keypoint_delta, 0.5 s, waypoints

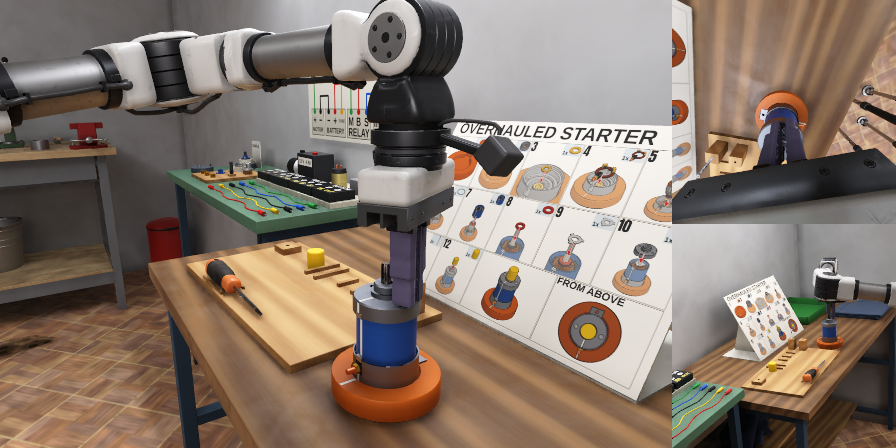R 66 174 414, 0 100 -1, -54 0 -84, 8. Camera 298, 0 25 97, 100 2 0

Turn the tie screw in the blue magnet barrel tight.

R494500497523500475477501527
